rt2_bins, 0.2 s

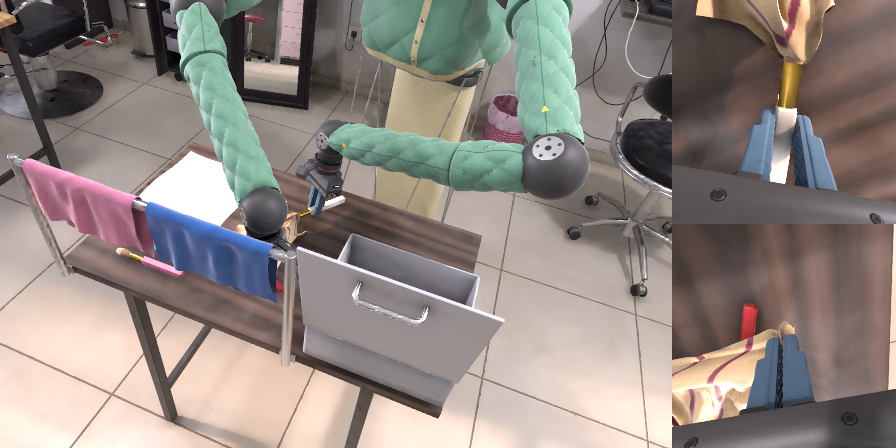R 833 122 824, -3 -2 -100, 96 28 -4, 2. L 554 38 794, 19 -5 -98, -36 -93 -2, 16. Camera 1330 587 1653, -62 -38 -69, -60 80 10

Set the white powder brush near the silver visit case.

0 128 128 128 128 128 128 255 128 128 128 128 128 128 255
